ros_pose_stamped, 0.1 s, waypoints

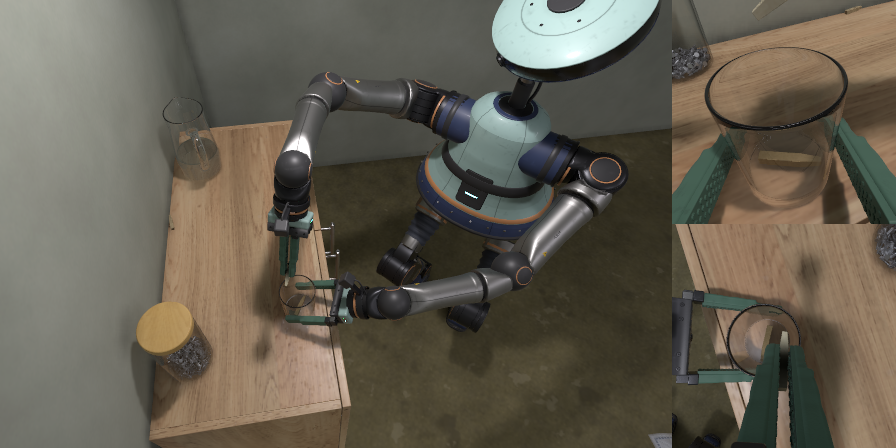R 630 -208 149, 36 15 -92, 38 -92 0, 7. L 638 -188 35, 38 -85 -37, -91 -41 0, 74. Camera 938 129 917, -49 -34 -80, -59 81 1
right_pose: {position: {x: 0.6298, y: -0.2078, z: 0.1492}, orientation: {x: -0.962, y: -0.190, z: -0.193, w: 0.039}}
right_gripper: {position: 0.0067}
left_pose: {position: {x: 0.6376, y: -0.1883, z: 0.0352}, orientation: {x: 0.694, y: -0.450, z: 0.473, w: 0.304}}
left_gripper: {position: 0.0736}

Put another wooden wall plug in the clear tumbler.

right_pose: {position: {x: 0.6350, y: -0.1825, z: 0.0964}, orientation: {x: -0.965, y: -0.208, z: -0.154, w: 0.033}}
right_gripper: {position: 0.0000}
left_pose: {position: {x: 0.6375, y: -0.1878, z: 0.0356}, orientation: {x: 0.693, y: -0.451, z: 0.473, w: 0.304}}
left_gripper: {position: 0.0669}
